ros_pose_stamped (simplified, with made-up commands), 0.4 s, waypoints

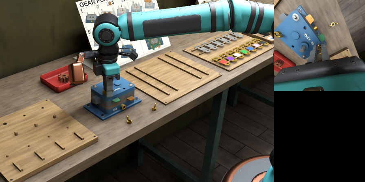R 743 -158 93, 0 0 -100, -13 99 0, 15. Camera 937 951 795, -22 -82 -53, -97 24 3
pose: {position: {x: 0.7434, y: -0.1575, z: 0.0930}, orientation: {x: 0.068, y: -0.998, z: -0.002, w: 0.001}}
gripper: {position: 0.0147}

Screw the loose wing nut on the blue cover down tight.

pose: {position: {x: 0.7433, y: -0.1572, z: 0.0936}, orientation: {x: -0.150, y: -0.989, z: 0.002, w: 0.001}}
gripper: {position: 0.0000}
